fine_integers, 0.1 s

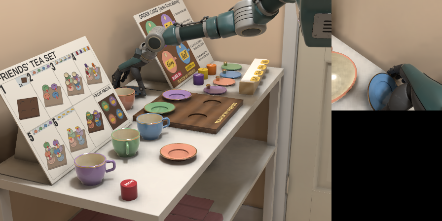R 634 -487 800, 3 -1 -100, 95 -30 3, 96, tips 15 -12 123, 21 107 123, 4 106 125, -13 107 121, -27 98 106. Base. Camera 207 1291 1433, 15 -92 -36, -99 -16 -2
63356,-48674,79982,25137,18395,199,9600,1511,-1172,12312,2103,10725,12335,427,10588,12490,-1278,10686,12057,-2714,9796,10557,0,0,0

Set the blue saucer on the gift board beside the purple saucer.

63352,-48691,80031,25132,18391,202,7845,1501,-295,12413,2102,9651,12531,427,9431,12525,-1278,9687,12147,-2783,9473,10693,-12,-13,2
